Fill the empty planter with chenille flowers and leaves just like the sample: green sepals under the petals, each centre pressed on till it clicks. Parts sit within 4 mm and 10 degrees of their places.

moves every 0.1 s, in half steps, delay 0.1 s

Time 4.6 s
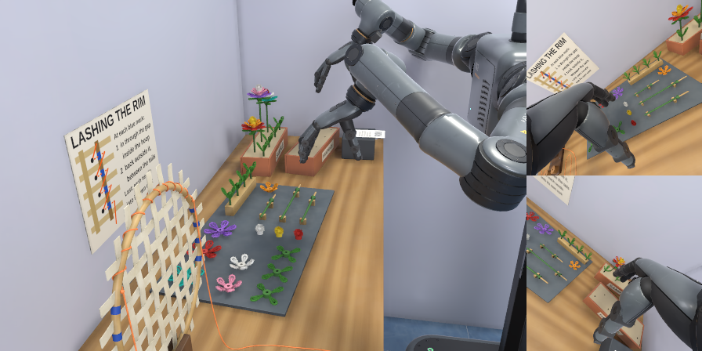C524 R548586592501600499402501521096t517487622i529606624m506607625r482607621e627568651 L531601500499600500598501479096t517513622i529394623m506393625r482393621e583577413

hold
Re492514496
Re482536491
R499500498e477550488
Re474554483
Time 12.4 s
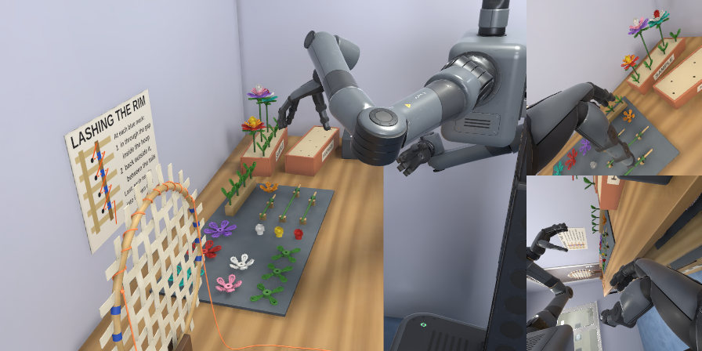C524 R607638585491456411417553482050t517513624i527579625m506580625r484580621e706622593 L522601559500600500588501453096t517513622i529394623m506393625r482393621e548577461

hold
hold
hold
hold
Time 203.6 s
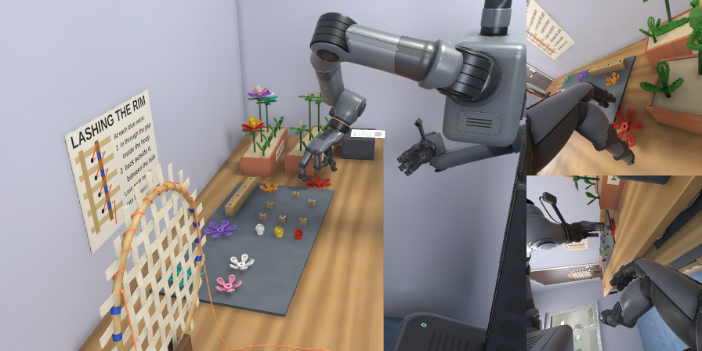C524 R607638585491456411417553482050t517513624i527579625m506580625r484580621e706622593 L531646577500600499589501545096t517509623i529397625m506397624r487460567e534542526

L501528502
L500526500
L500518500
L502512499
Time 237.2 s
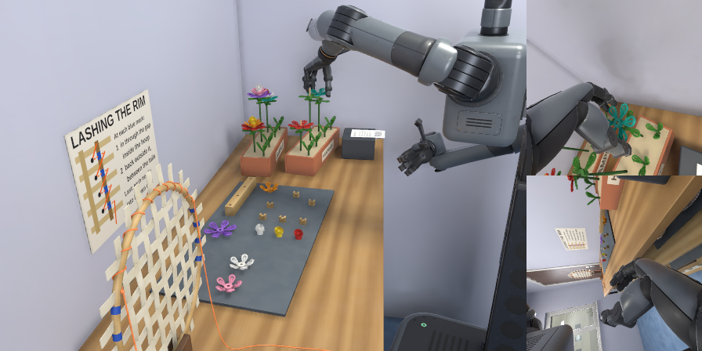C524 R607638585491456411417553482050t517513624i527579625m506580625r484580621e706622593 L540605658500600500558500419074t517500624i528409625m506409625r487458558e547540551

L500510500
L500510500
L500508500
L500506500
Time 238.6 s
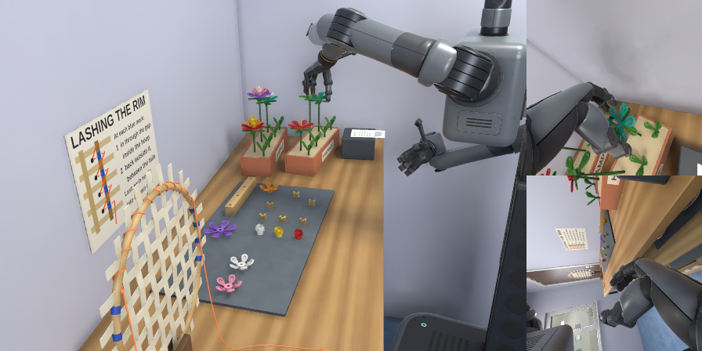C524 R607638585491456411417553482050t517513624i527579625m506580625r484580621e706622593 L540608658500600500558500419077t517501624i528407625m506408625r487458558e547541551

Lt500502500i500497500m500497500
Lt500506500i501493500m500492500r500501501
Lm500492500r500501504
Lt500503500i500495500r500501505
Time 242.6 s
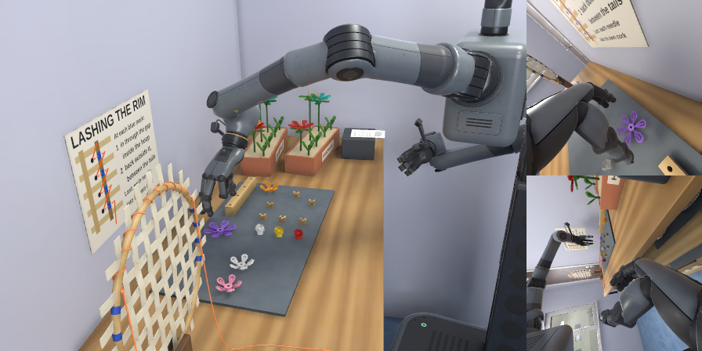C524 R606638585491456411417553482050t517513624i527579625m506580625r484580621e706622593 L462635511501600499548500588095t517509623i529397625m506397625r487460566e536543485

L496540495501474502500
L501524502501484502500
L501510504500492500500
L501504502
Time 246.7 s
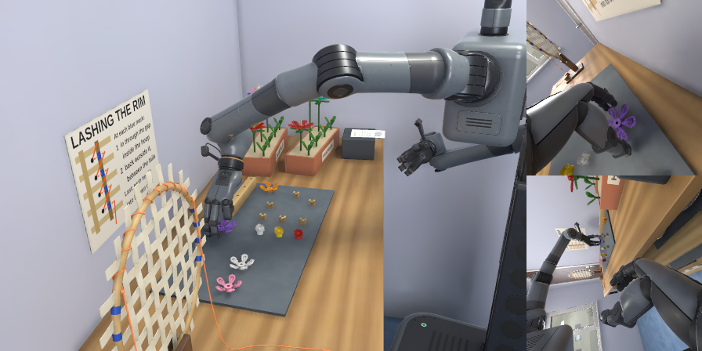C524 R606638585491456411417553482050t517513624i527579625m506580625r484580621e706622593 L462646511500600501531499595075t517500624i528409625m506407625r487459558e533551490

L524436536510516499500
L536434558510522499500
L545432576508524499500e518452486
L554434588506522500500
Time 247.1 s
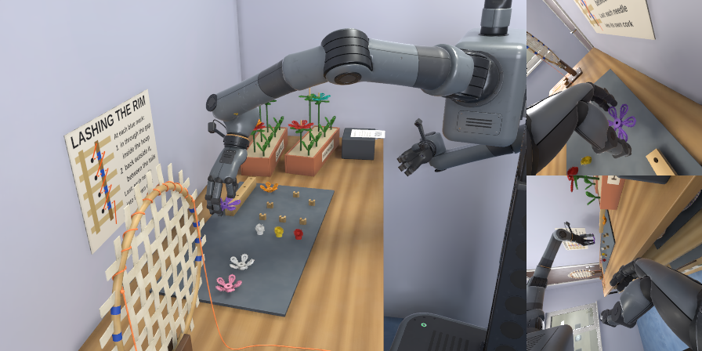C524 R607638585491456411417553482050t517513624i527579625m506580625r484580621e706622593 L468632520501600507543493590075t517499624i528409625m506407625r487459558e537541485

L555440593504522501500
L554444594504522501500
L554444594503520501500
L556446595500520500500
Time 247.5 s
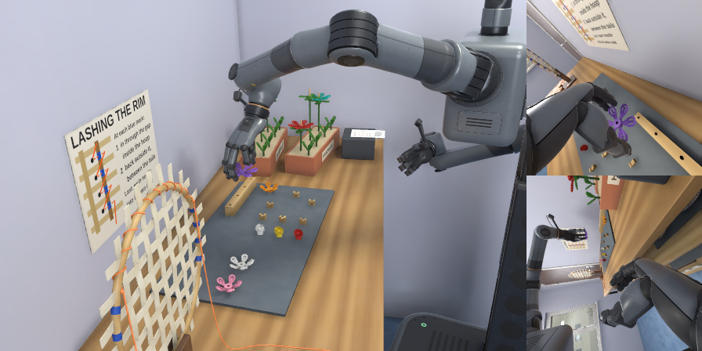C524 R607638585491456411417553482050t517513624i527579625m506580625r484580621e706622593 L479618541501599511558491581075t517499624i528409625m506407625r487459558e538534488

L557450599500520500500e501470544
L555452600501520502500
L555452600501520502500
L555452600500520500500
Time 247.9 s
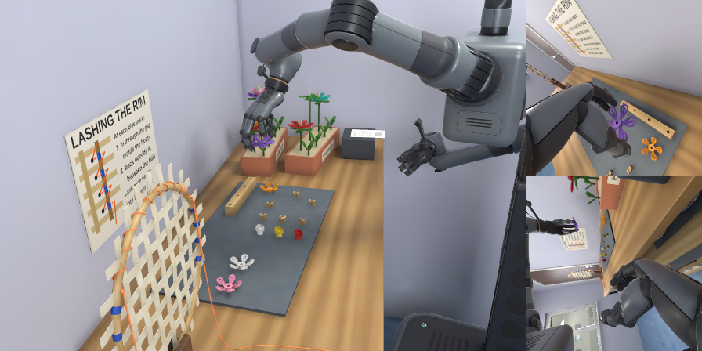C524 R607638585491456411417553482050t517513624i527579625m506580625r484580621e706622593 L492607563501599510570492571075t517499624i528409625m506407625r487459558e538528498

L555454600498522501500
L556456602499522503500
L556458602499520503500e513480573
L556460602499522503500e518480576
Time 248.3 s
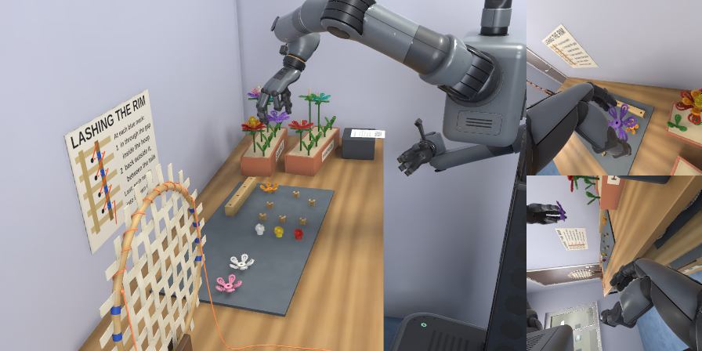C524 R606638585491456411417553482050t517513624i527579625m506580625r484580621e706622593 L504597585501600509580494559075t517499624i528409625m506407625r487459558e540524513

L557460604499522503500
L557464604496522501500
L555466604496524501500
L555470606497526503500
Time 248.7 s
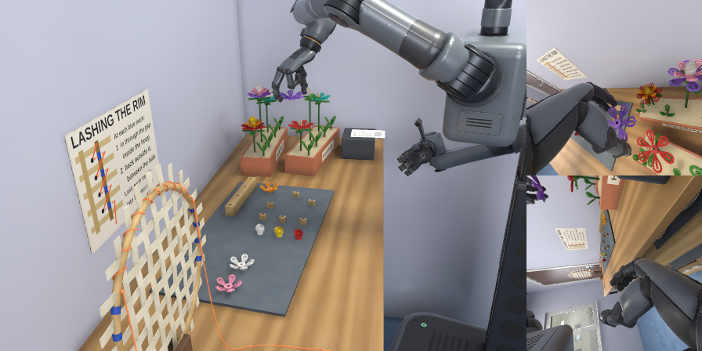C524 R607638585491456411417553482050t517513624i527579625m506580625r484580621e706622593 L516589608501600505589497545075t517499624i528409625m506407625r487459558e545522531

L557476606497528503500
L553486599496530501500
L542498583496530501500
L527510558497528503500
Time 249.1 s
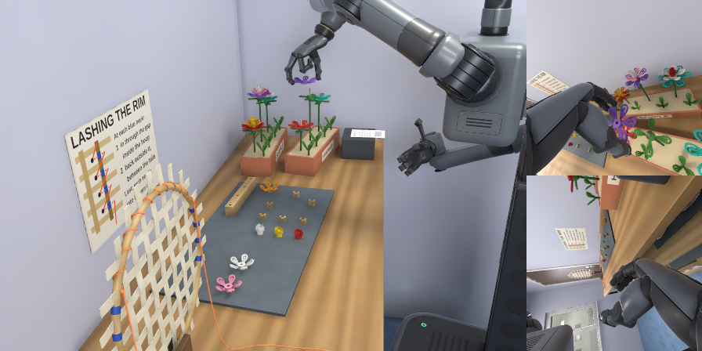C524 R607638585491456411417553482050t517513624i527579625m506580625r484580621e706622593 L528584630501600501597499525075t517499624i528409625m506407625r487459558e553525548

L512518530497522503500
L503516510498512501500
hold
L500502500
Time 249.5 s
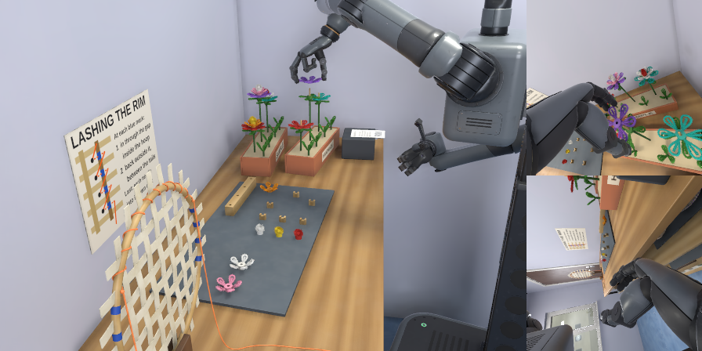C524 R607638585491456411417553482050t517513624i527579625m506580625r484580621e706622593 L531587636500600499599501512075t517499624i528409625m506407625r487459558e554527551

hold
hold
hold
hold
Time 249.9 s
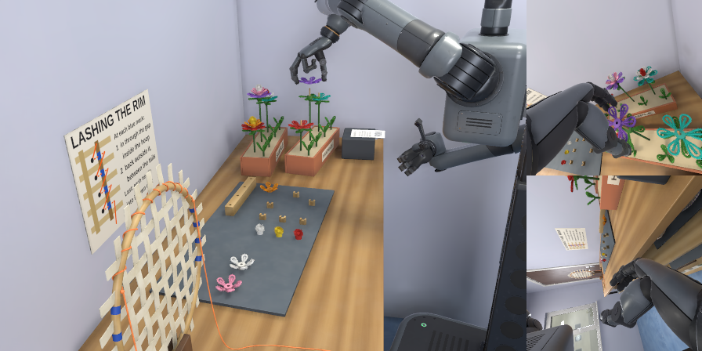C524 R607638585491456411417553482050t517513624i527579625m506580625r484580621e706622593 L531588636500600499599500512075t517499624i528409625m506407625r487459558e554527551

hold
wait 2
L500506500502504499500
L499514498502506499500
L499510498
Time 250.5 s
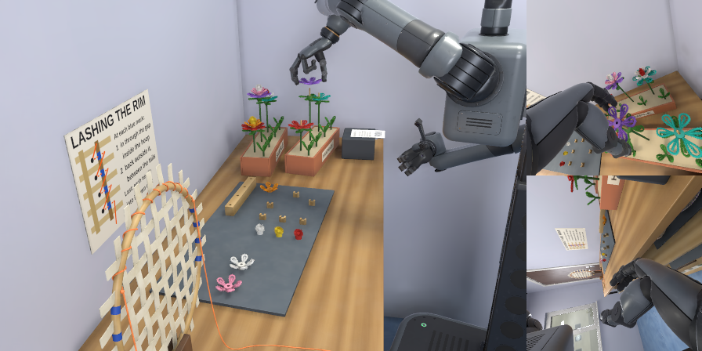C524 R607638585491456411417553482050t517513624i527579625m506580625r484580621e706622593 L531589636500600500600500509075t517499624i528409625m506407625r487459558e553527550

hold
hold
L502500499
L502502499
L500504500
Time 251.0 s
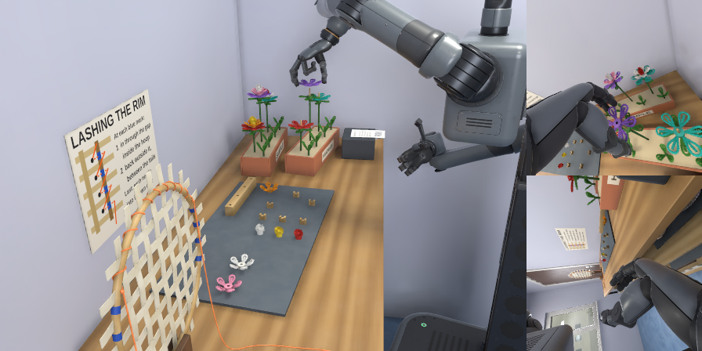C524 R607638585491456411417553482050t517513624i527579625m506580625r484580621e706622593 L531590636500600500600500509075t517499624i528409625m506407625r487459558e553527550

hold
L500504500
L500504500
L499504498
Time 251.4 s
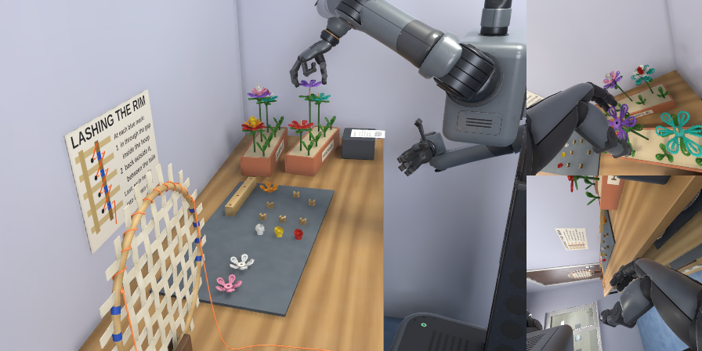C524 R607638585491456411417553482050t517513624i527579625m506580625r484580621e706622593 L531590636500600500600500509075t517499624i528409625m506407625r487459558e553527550

L499504498
L500506500
L500508500
L500508500
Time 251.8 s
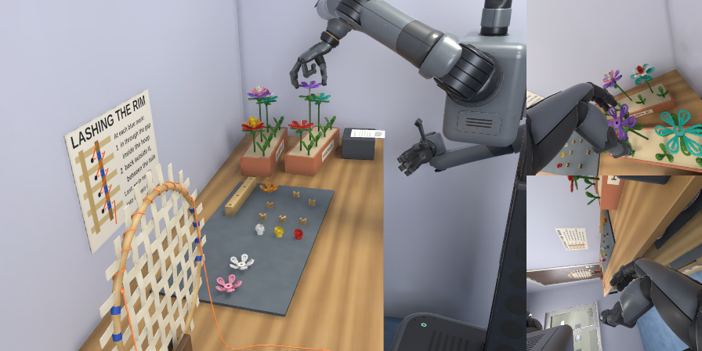C524 R607638585491456411417553482050t517513624i527579625m506580625r484580621e706622593 L531592636500600500600500509075t517499624i528409625m506407625r487459558e552528550

L500508500
L500510500
L500510500
L503510501
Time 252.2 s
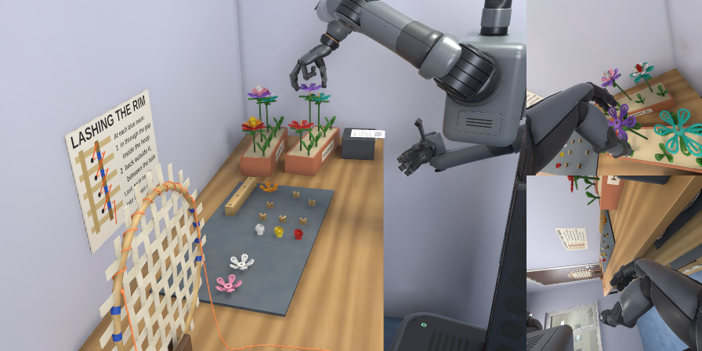C524 R607638585491456411417553482050t517513624i527579625m506580625r484580621e706622593 L531594636500600500600500509075t517499624i528409625m506407625r487459558e552529551

L503510501
L500510500
L500508500
L500508500
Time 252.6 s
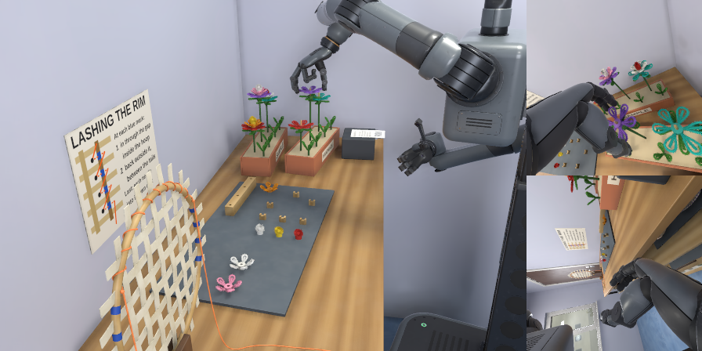C524 R607638585491456411417553482050t517513624i527579625m506580625r484580621e706622593 L531596636500600500600500509075t517499624i528409625m506407625r487459558e552530551

L500508500
hold
L500502500
hold
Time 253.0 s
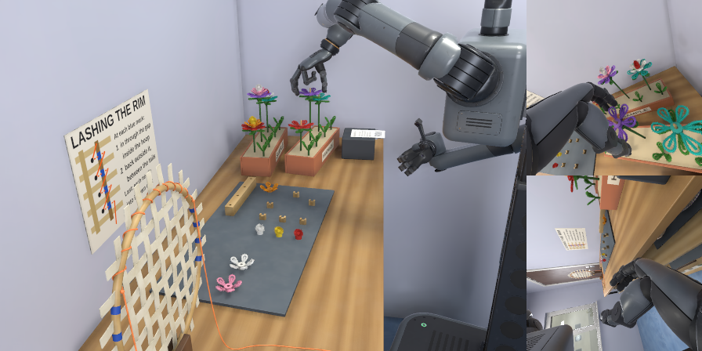C524 R607638585491456411417553482050t517513624i527579625m506580625r484580621e706622593 L531597636500600500600500509075t517499624i528409625m506407625r487459558e552530551

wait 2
Lt501498500i500502500m500502500
Lt501500500i500501500m500501500
Lt500501500i500499500m500499500
Lt499501500i500498500m500498500
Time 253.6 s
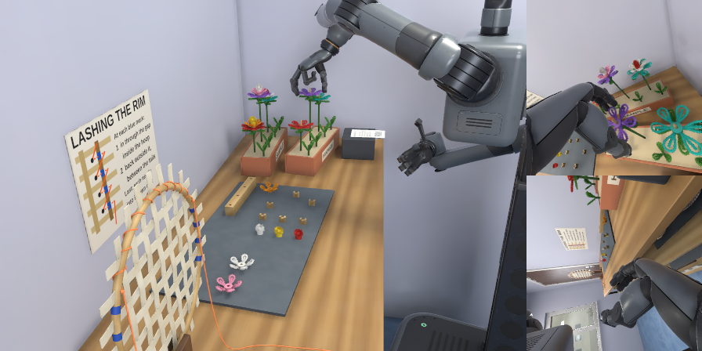C524 R607638585491456411417553482050t517513624i527579625m506580625r484580621e706622593 L531597636500600500600500509076t517501624i528409625m506407625r487459558e552530551

Lt499502500i500497500m500497500
Lt500503500i500496500m500496500
Lt500505500i501492500m500493500r500501503
Lr500501505
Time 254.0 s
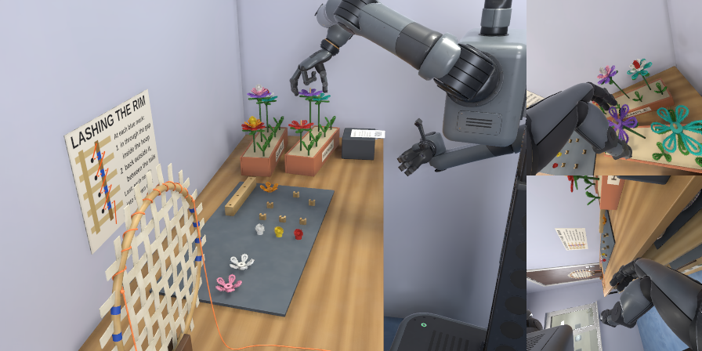C524 R607638585491456411417553482050t517513624i527579625m506580625r484580621e706622593 L531597636500600500600500509081t516503624i528406625m506404625r487459558e552530551

Lr500501506
Lr500500505
Lt501501500r500500504
hold
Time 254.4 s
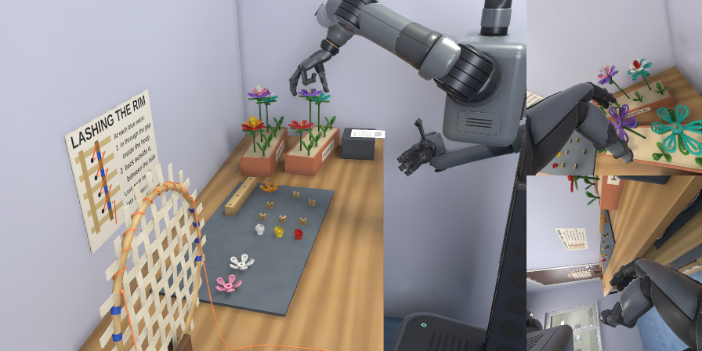C524 R607638585491456411417553482050t517513624i527579625m506580625r484580621e706622593 L531597636500600500600500509091t516507624i529399625m506399625r487460565e552530551

hold
hold
L500490500
L500482500
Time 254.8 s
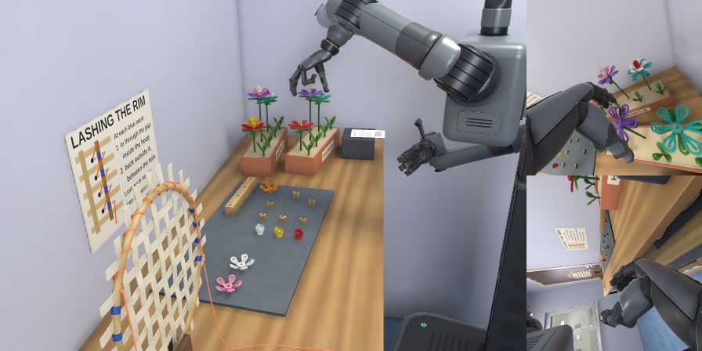C524 R607638585491456411417553482050t517513624i527579625m506580625r484580621e706622593 L531597636500600500600500509092t517508624i529399625m506399625r487460567e552530551

L500472500
L500470500
L500480500
hold
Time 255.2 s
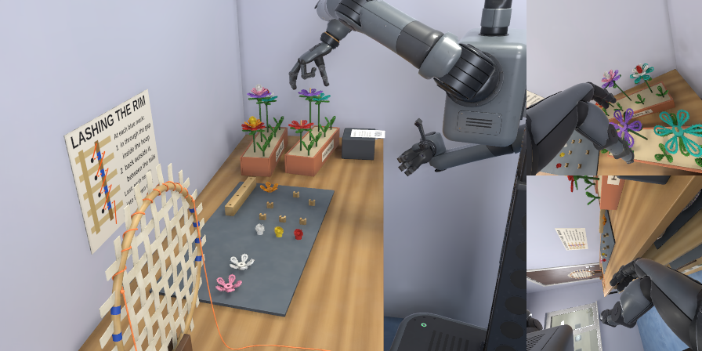C524 R607638585491456411417553482050t517513624i527579625m506580625r484580621e706622593 L531591636500600500600500509092t517508624i529399625m506399625r487460567e553528550

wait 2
Lm500501500
Lt500501500i500499500m500514499
Lt500503499i500497500m500542484
Lt500504498i500496499m500553462
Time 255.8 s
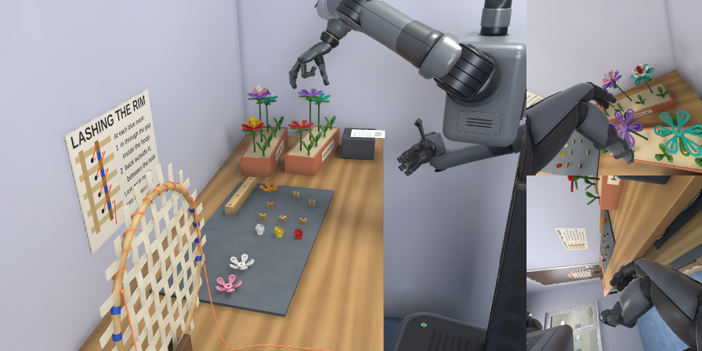C524 R607638585491456411417553482050t517513624i527579625m506580625r484580621e706622593 L531591636500600500600500509091t517508623i529399625m506402625r487460567e553528551

Lt500504498m500539455
Lt500503499m500516467
hold
Lm500501495
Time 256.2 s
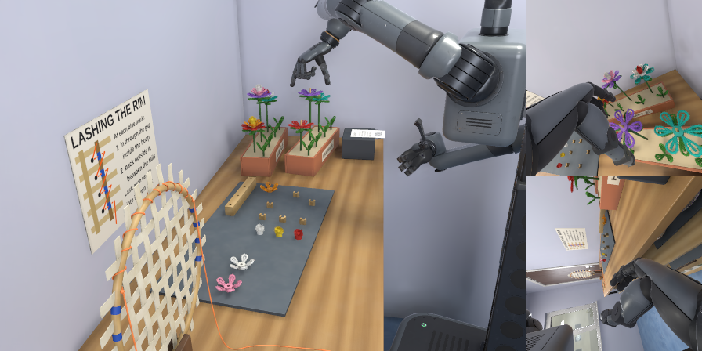C524 R607638585491456411417553482050t517513624i527579625m506580625r484580621e706622593 L531591636500600500600500509071t517513622i529395624m506455578r487460567e553528551

hold
hold
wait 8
L493488485502504499500t500489502i499509502
L486478469504508499500t500484502i499515502
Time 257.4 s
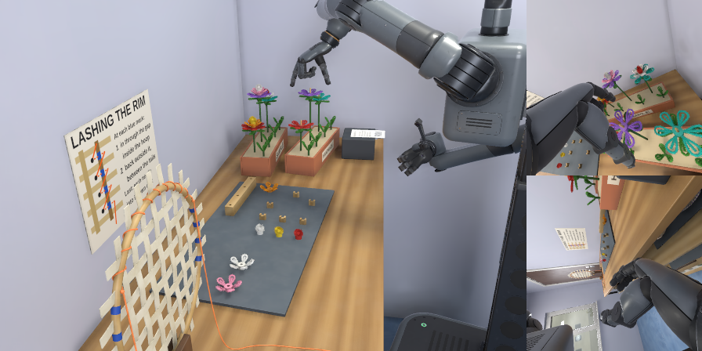C524 R607638585491456411417553482050t517513624i527579625m506580625r484580621e706622593 L531591636500600500600500509071t517513622i529395624m506456575r487460567e553528551

L475484447504510499500t500483501i499515501e473472437
L465500429504510499500t500488500i499511500
L454516416503510497500t500489500i499510500
L449532407501510497500t500492500i499511500
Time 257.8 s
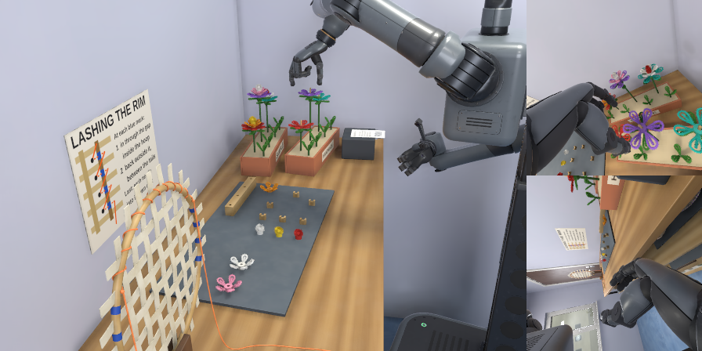C524 R607638585491456411417553482050t517513624i527579625m506580625r484580621e706622593 L525589624501600503600499501042t517494624i527413625m506456575r487460567e545523532

L448544405502510499500t500493500i500502500
L451550407502510499500t500485498i499509499m500500498r500500498
L452556410499508498500t500499500i500502500m500500499r500500501
L453560414500508500500t500499500i500505499r500500501
